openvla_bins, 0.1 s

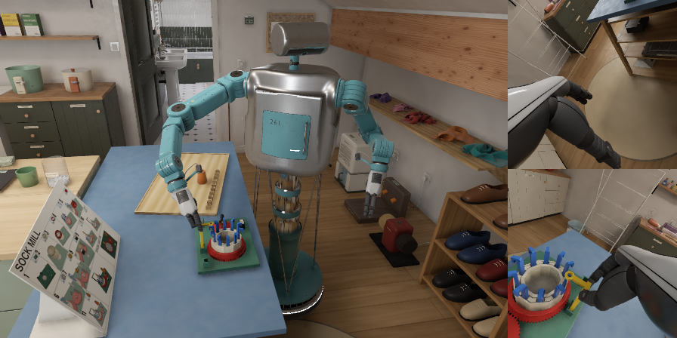R -180 189 1093, 28 82 50, 27 43 -86, 3, tips 17 34 124, 17 59 125, 7 45 62. L 446 138 1297, 0 82 58, 30 -55 78, 96, tips 15 12 123, 21 -106 124, 4 -106 125. Base. Camera 794, 1 -89 -45

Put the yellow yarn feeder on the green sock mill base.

128 129 129 128 128 128 0 128 128 128 128 128 128 128 128 128 128 128 128 128 128 128 255 128 128 128 128 128 128 128 128 128 128 128 128
